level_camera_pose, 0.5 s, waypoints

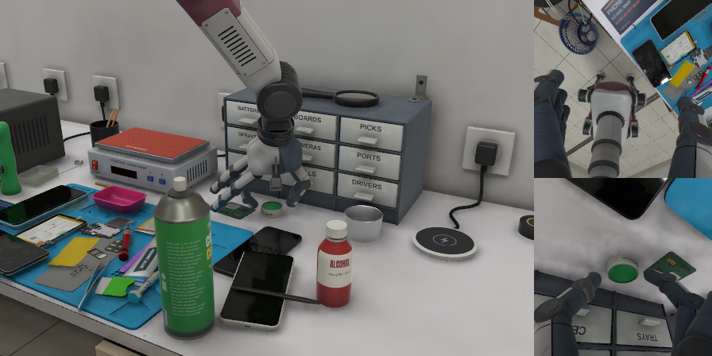R 8 424 919, -3 94 33, -100 0 -9, 50, tips 0 -35 145, 23 103 129, 0 33 147, -23 103 129. L -532 169 769, 0 100 0, 96 0 27, 126, tips 0 76 145, 23 -74 147, 0 -74 147, -23 -74 147. Camera 453, 0 38 92, 100 0 0
R502606480497594533400500491050t500500500i500500500m500500500r500500500 L367542442500600500596500527126t500500500i500500500m500500500r500500500

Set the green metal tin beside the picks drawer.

R502608480497594533400500491022t500511500m500489500
